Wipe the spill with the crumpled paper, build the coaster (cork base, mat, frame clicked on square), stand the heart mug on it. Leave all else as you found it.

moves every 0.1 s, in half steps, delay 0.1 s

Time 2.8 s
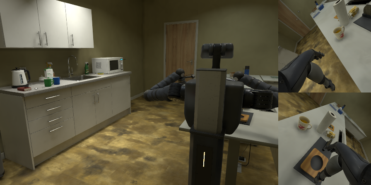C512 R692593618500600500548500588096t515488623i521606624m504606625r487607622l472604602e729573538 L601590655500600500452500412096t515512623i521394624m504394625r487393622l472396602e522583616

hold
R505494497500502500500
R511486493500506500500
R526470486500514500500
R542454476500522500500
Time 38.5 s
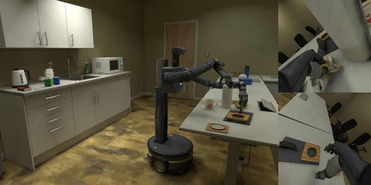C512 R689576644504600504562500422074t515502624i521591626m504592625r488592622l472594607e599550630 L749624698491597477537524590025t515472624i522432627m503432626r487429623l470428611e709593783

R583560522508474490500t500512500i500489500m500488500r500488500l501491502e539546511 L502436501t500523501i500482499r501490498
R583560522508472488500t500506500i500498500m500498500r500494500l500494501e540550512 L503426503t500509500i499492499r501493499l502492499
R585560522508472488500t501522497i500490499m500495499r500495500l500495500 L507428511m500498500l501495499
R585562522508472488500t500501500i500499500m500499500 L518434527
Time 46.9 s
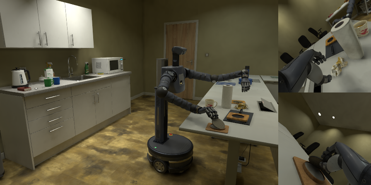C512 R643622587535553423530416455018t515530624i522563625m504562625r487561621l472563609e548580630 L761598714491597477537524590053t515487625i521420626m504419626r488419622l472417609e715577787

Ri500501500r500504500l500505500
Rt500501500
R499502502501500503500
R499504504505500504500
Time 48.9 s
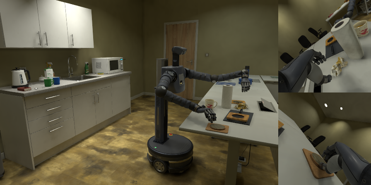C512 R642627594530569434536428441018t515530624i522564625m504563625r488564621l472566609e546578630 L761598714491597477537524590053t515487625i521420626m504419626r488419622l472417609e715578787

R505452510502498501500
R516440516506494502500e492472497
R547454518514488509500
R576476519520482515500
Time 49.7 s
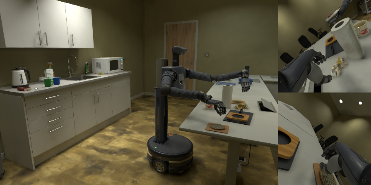C512 R667617601528586458558450436018t515530624i522564625m504563625r488564621l472566609e559575626 L761598714491597477537524590053t515487625i521420626m504419626r488419622l472417609e715578788

R594500517524480517500
R595502517524480517500
R595504519526478517500
R594502517526478517500
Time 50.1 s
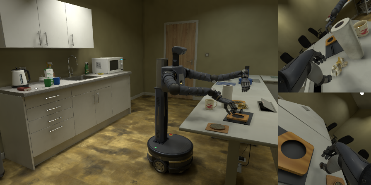C512 R687618606521595479574470439018t515530624i522564625m504563625r488564621l472566609e578573625 L761598714491597477537524590053t515487625i521420626m504419626r488419622l472417609e715577788

R594502517524478517500
R594504517524480517500
R589504517522480516500
R582502515520482515500
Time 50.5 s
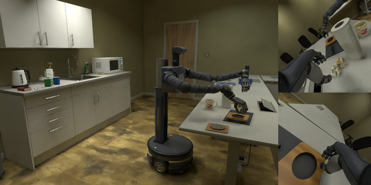C512 R710619611508600501586493450018t515530624i522564625m504563625r488564621l472566609e601571630 L761598714491597477537524590053t515487625i521420626m504419626r488419622l472417609e715577788

R559502512516488510500
R535502508509492505500
R515502501
hold
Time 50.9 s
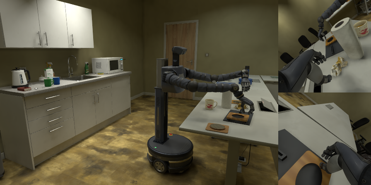C512 R716619613504600508589500455018t515530624i522564625m504563625r488564621l472566609e614570637 L761598714491597477537524590053t515487625i521420626m504419626r488419622l472417609e715577788

R500500500500500500500
hold
R500500500
Rt500495500i499504500m500505500r500504500l500505500
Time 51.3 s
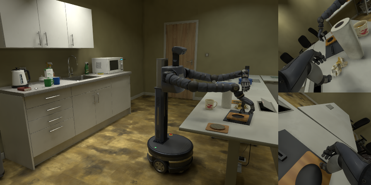C512 R717619613504600508589500455018t515530624i522564625m504563625r488564621l472566609e614570637 L761598714491597477537524590053t515487625i521420626m504419626r488419622l472417609e715577787

R499508497t500487500i499513500m500513500r500512500l500513500
R499520497t500486500i500513500m500514500r500513500l500513500
R499538497t500490500
R499548497m500504500e503514503
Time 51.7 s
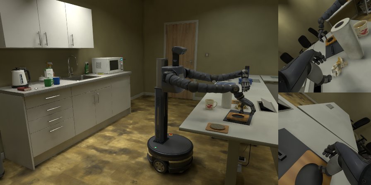C512 R716624613504600508589500455044t515517624i521576625m504577625r488577621l472579609e614573637 L761598714491597477537524590053t515487625i521420626m504419626r488419622l472417609e715577787

R500542500i500501500
R500528500
hold
hold
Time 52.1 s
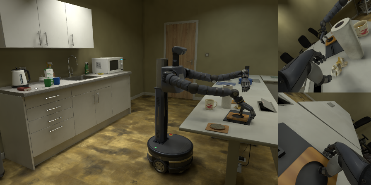C512 R716631613504600508589500455047t515516624i521577625m504577625r488578621l472579609e615575638 L761598714491597477537524590053t515487625i521420626m504419626r488419622l472417609e715577787

hold
R500500500
Rt500505500i500496500m500496500r500496500l500495500
Rt500513500i500488500m500488500r500488500l500488500
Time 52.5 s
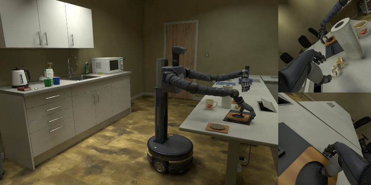C512 R716631613504600508589500455045t515517624i521576625m504577625r488577621l472578609e615575638 L761598714491597477537524590053t515487625i521420626m504419626r488419622l472417609e715577787

Rl500488500
Rt500511500i500488500m500488500r500488500l501490500
Rt500501500i500500499m500501500r500496500l501497500
Rt501506498i500498499m500502500
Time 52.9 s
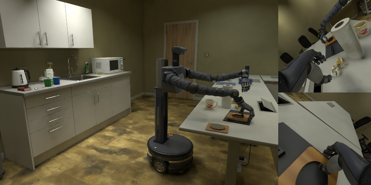C512 R716631613504600508589500455027t515525625i521567625m504566625r487564622l473566609e615575638 L761598714491597477537524590053t515487625i521420626m504419626r488419622l472417609e715577787

Rt501513496i499496498m500502499
Ri499494499m500499499
R500496500t501513497i499491498m500496499r500497499l500498500
R500486500t500511497i500490498
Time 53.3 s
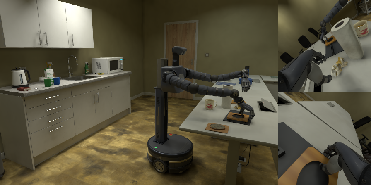C512 R716631613504600508589500455025t515528624i521568625m504567625r487565622l473566609e615575638 L761598714491597477537524590053t515487625i521420626m504419626r488419622l472417609e715577787

R496472499
R481460487t500512497l500499500
R463456473500498500500i500492498
R439470456501496498500
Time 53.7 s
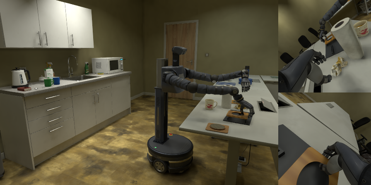C512 R713623610504600507589500455024t515527624i521566625m504566625r487564621l473564609e611572635 L761598714491597477537524590053t515487625i521420626m504419626r488419622l472417609e715577787

R422490444499494497500
R414502437499494497500
R415502440501496498500e426500475
R415500440501496498500e429496480
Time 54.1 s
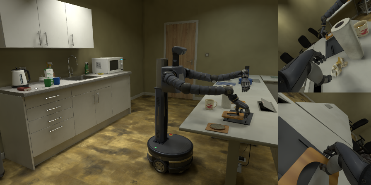C512 R695622597506600507591497458024t515527624i521566625m504566625r487564621l473564609e594572628 L761598714491597477537524590053t515487625i521420626m504419626r488419622l472417609e715578787

R415500440501494498500
R414502437500494500500
R415502438498494499500
R422500444
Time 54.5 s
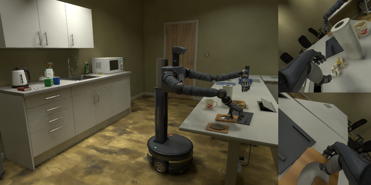C512 R674623581507600506593495463024t515527624i521566625m504566625r487564621l473564609e580573625 L761598714491597477537524590053t515487625i521420626m504419626r488419622l472417609e715577787

R430500451501496498500
R449500464
R470500477500498500500
R487500489
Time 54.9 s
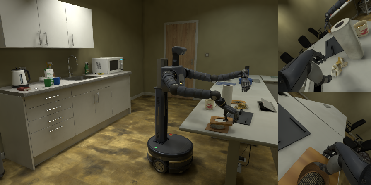C512 R665623575508599506593494465024t515527624i521566625m504566625r487564621l473564609e574574625 L761598714491597477537524590053t515487625i521420626m504419626r488419622l472417609e715577787

hold
hold
R499498502
hold
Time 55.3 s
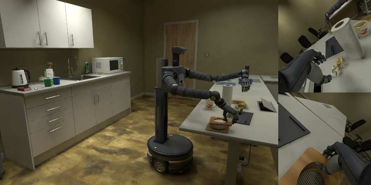C512 R665623574508599506593495465024t515527624i521566625m504566625r487564621l473564609e574574625 L761598714491597477537524590053t515487625i521420626m504419626r488419622l472417609e715577787

hold
R496502499
R489504496500502500500
R477510494501506498500
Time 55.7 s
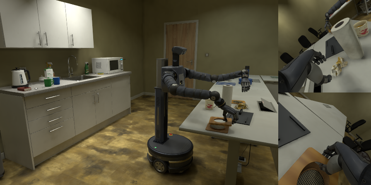C512 R664624574508599506593495464024t515527624i521566625m504566625r487564621l473564609e573574625 L761598714491597477537524590053t515487625i521420626m504419626r488419622l472417609e715577787

R470516494501508496500
R477526494501506496500
R486532497501504498500
R494526498
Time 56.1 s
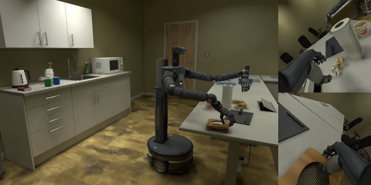C512 R659630573511599506591493460024t515527624i521566625m504566625r487564621l473564609e568576625 L761598714491597477537524590053t515487625i521420626m504419626r488419622l472417609e715577787

R498514499e500500500
R499506502e500498500
Re500498500
R500500500
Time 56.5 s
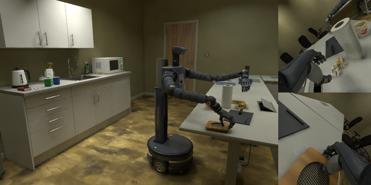C512 R659631573511599506591492460024t515527624i521566625m504566625r487564621l473564609e568576625 L761598714491597477537524590053t515487625i521420626m504419626r488419622l472417609e715577787

hold
Rt500510498i500495499m500499500
Rt500503500i500498500r500499500
R500498500t500499500i500501500m500501500r500501500l500501500
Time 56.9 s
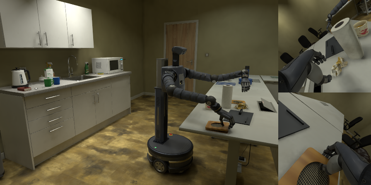C512 R659631572511599506591493460025t515527624i521567625m504566625r487564621l473564609e568576625 L761598714491597477537524590053t515487625i521420626m504419626r488419622l472417609e715577787

R500490500t500498500i500502500m500502500r500502500l500503500
R497480501t500497500i500503500m500504500r500504500l500504500
R486472510497500501500t500497500i500504500m500505500r500505500l500505500
R473474518496500505500t500489500i500512500m500512500r500513500l500514500
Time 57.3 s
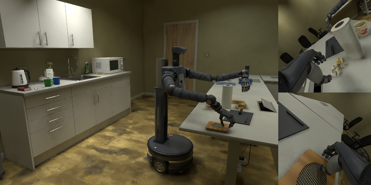C512 R658627573510599506591493460031t515524625i521570625m504570625r487568621l473568609e566575625 L761598714491597477537524590053t515487625i521420626m504419626r488419622l472417609e715577787

R459484526495500509500t500481500i500519500m500519500r500517501l499523500
R454496531492500510500t500475500i500525500m500523501r500524501l498526497
R456510530493500508500t500473499i500523500m500526500r500524500l500522493
R466520525496500507500t500481498i500515499m500520500r500522499l501512495
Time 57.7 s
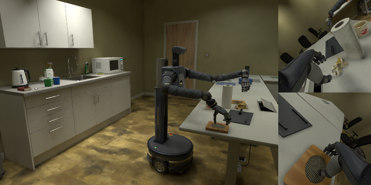C512 R647627580504600500591497460090t515495624i521600626m504599626r487597623l472597606e555571626 L761598714491597477537524590053t515487625i521420626m504419626r488419622l472417609e715577787

R481524513i500509498l501508496
R495524503499500502500l500506497
R500522500
R500520500
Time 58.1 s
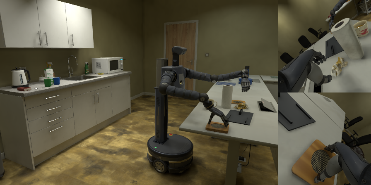C512 R646631580502600499591497460096t515488623i521601626m504606625r487606622l472604603e553572627 L761598714491597477537524590053t515487625i521420626m504419626r488419622l472417609e715577787

R499522502
R500530500t501500500
R500536500
R498538499m501501500
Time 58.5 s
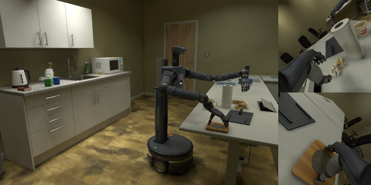C512 R646631580504600498591496459096t514485622i521602626m504605625r487606622l472604602e553573627 L761597715491597477537524590053t515487625i521420626m504419626r488419622l472417609e715577787

R496540501t502503501
hold
Rt503505502m501503501
Ri500505498
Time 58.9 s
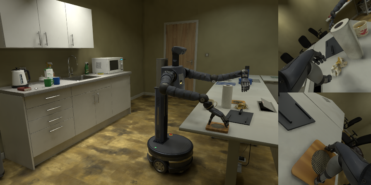C512 R646632580503600498591496459096t514485622i521602625m504605624r487606622l472604602e553573627 L761598715491597477537525590053t515487625i521420626m504419626r488419622l472417609e715577788

Rt503506502i500506498m501503501
R496538501m501504501
R497526501t503506502i500503499
R497512501e498492499
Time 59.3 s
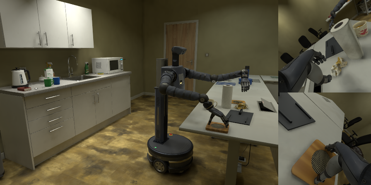C512 R646631580503600498591497459096t515487623i521607624m504607625r487606622l472604602e553573627 L761598715491597477537524590053t515487625i521420626m504419626r488419622l472417609e715577787

R499486502
R501456503m500502501
R505430516500494500500t501501500m499499500
R507424536500488500500t499497499m499498500
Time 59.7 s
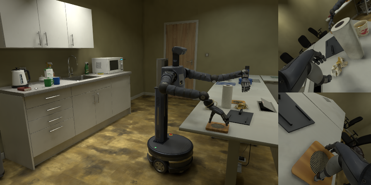C512 R646621583502600499593498463096t517491624i521606624m504608626r487606622l472604602e552569627 L761598714491597477537524590053t515487625i521420626m504419626r488419622l472417609e715577787

R512434559500480500500
R518448578500472500500t498497499
R521456589500468500500m500499500
R521460594502468501500
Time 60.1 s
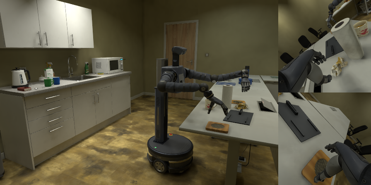C512 R649611598502600499598498480096t515488623i521606624m504607626r487606622l472604602e549566627 L761598714491597477537524590053t515487625i521420626m504419626r488419622l472417609e715577787

R522466596502468501500
R524476599499466502500
R526484599499468502500e516494495
R525490601502468501500e521494494
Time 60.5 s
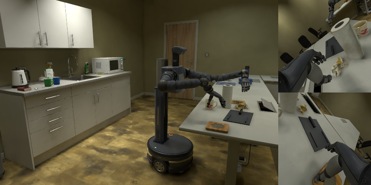C512 R655605622501600499600499507096t515488623i521606624m504606626r487606622l472604602e551566626 L761598714491597477537524590053t515487625i521420626m504419626r488419622l472417609e715577787

R522496603502468501500
R522500603502468501500
R523502601502468501500
R523502601500468500500
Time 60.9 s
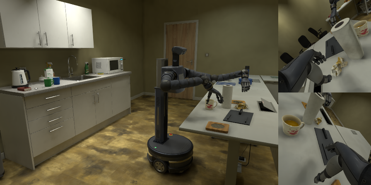C512 R659605642501600500596499528096t515488623i521606624m504606626r487606622l472604602e558567625 L761598714491597477537524590053t515487625i521420626m504419626r488419622l472417609e715577787

R525500601500468500500
R524498603502468501500
R524500603502468501500e563500496
R523500601500468500500e568500500
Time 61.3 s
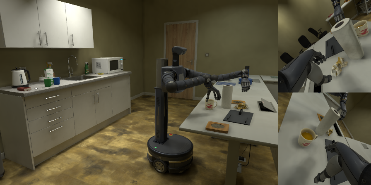C512 R665605667500600500585500553096t515488623i521606624m504606626r487606622l472604602e570568624 L761598714491597477537524590053t515487625i521420626m504419626r488419622l472417609e715578787

R523500601500468500500
R523500601500470500500
R521502596500472500500
R521500583502474501500
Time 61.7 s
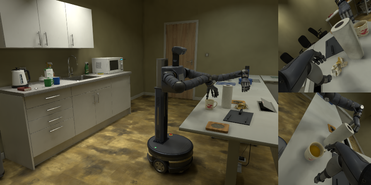C512 R669605686500600500572500569096t515488623i521606624m504606626r487606622l472604602e587570626 L761598714491597477537524590053t515487625i521420626m504419626r488419622l472417609e715577787

R514500559502480501500
R507500536500488500500
R502500518
hold
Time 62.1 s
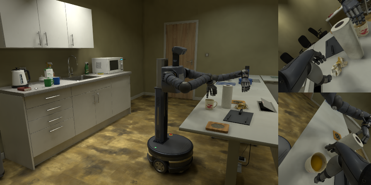C512 R671605695500600500565500576096t515488623i521606624m504606626r487606622l472604602e595571628 L761598714491597477537524590053t515487625i521420626m504419626r488419622l472417609e715577787

hold
hold
R499506497
R499514497
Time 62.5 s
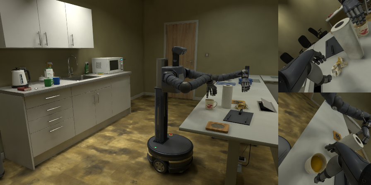C512 R671605695500600500565500576096t515488623i521606624m504606626r487606622l472604602e595571628 L761598714491597477537524590053t515487625i521420626m504419626r488419622l472417609e715577787

R500528500
R500540500e494512500
R500546500
R499546497
